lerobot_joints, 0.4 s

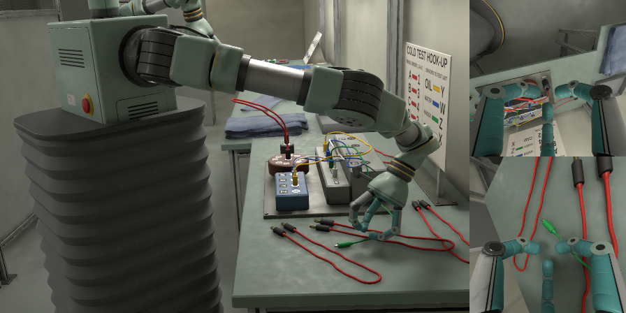R joints 70 50 -104 61 146 -109 61, 394 -409 39, -55 20 -81, 76 -27 -59, 26, tips 0 -21 132, 18 10 133, -18 10 133. L joints 106 56 -84 116 134 -122 -8, 475 289 380, 26 5 -97, 33 94 13, 25, tips 0 21 133, 18 -11 133, -18 -10 132. Torso joints 467. Base. Camera -430 -1073 561, 56 77 -29, 79 -60 -8
{"right_j1.pos": 70.2, "right_j2.pos": 49.6, "right_j3.pos": -103.9, "right_j4.pos": 60.8, "right_j5.pos": 145.8, "right_j6.pos": -109.0, "right_j7.pos": 61.4, "right_grip.pos": 18, "right_thumb_x.pos": 0.0, "right_thumb_y.pos": -20.7, "right_thumb_z.pos": 132.2, "right_index_x.pos": 18.2, "right_index_y.pos": 10.5, "right_index_z.pos": 132.8, "right_middle_x.pos": -18.1, "right_middle_y.pos": 10.4, "right_middle_z.pos": 132.5, "left_j1.pos": 105.7, "left_j2.pos": 56.1, "left_j3.pos": -83.5, "left_j4.pos": 116.1, "left_j5.pos": 134.1, "left_j6.pos": -122.0, "left_j7.pos": -8.4, "left_grip.pos": 18, "left_thumb_x.pos": 0.0, "left_thumb_y.pos": 20.8, "left_thumb_z.pos": 132.5, "left_index_x.pos": 17.9, "left_index_y.pos": -10.5, "left_index_z.pos": 132.6, "left_middle_x.pos": -17.6, "left_middle_y.pos": -10.5, "left_middle_z.pos": 132.5, "t1.pos": 466.8, "forward.pos": 0.0, "left.pos": 0.0, "turn_left.pos": 0.0}

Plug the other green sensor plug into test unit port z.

{"right_j1.pos": 67.4, "right_j2.pos": 51.9, "right_j3.pos": -103.6, "right_j4.pos": 70.0, "right_j5.pos": 142.4, "right_j6.pos": -100.3, "right_j7.pos": 66.7, "right_grip.pos": 18, "right_thumb_x.pos": 0.0, "right_thumb_y.pos": -20.9, "right_thumb_z.pos": 132.3, "right_index_x.pos": 18.5, "right_index_y.pos": 10.5, "right_index_z.pos": 133.0, "right_middle_x.pos": -18.3, "right_middle_y.pos": 10.5, "right_middle_z.pos": 132.7, "left_j1.pos": 105.7, "left_j2.pos": 56.1, "left_j3.pos": -83.5, "left_j4.pos": 116.1, "left_j5.pos": 134.1, "left_j6.pos": -122.0, "left_j7.pos": -8.4, "left_grip.pos": 18, "left_thumb_x.pos": 0.0, "left_thumb_y.pos": 21.3, "left_thumb_z.pos": 132.5, "left_index_x.pos": 17.9, "left_index_y.pos": -10.7, "left_index_z.pos": 132.5, "left_middle_x.pos": -17.7, "left_middle_y.pos": -10.6, "left_middle_z.pos": 132.3, "t1.pos": 466.8, "forward.pos": 0.1, "left.pos": 0.0, "turn_left.pos": 0.0}
